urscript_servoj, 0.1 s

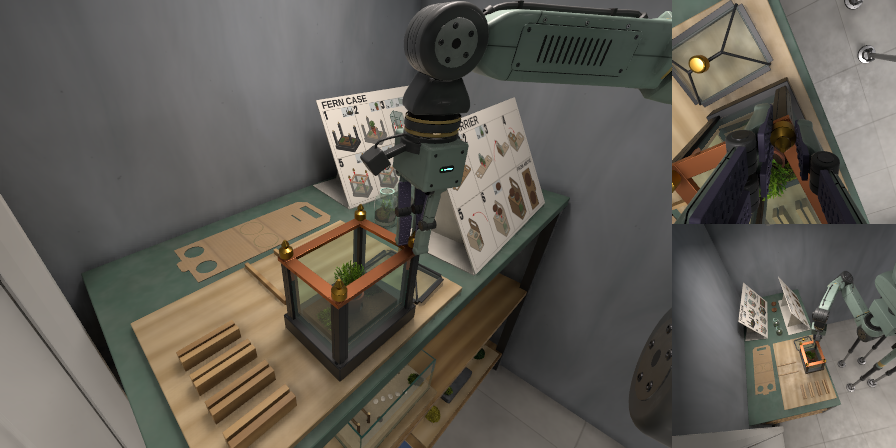R joints 80 113 -64 129 124 -94 167, 540 -37 178, 0 0 -100, -93 37 0, 17. Torso joints 604. Base. Camera 312 295 444, 66 -53 -53, -63 -77 -1
servoj([1.3952, 1.9722, -1.1134, 2.2455, 2.1668, -1.6468, 2.9198])
rq_move(219)
set_torso([0.604])
set_base([0.000, 0.000, 0.0000])

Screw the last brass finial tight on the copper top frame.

servoj([1.3946, 1.9695, -1.1143, 2.2472, 2.1644, -1.6471, 2.9127])
rq_move(187)
set_base([0.000, 0.000, -0.0001])
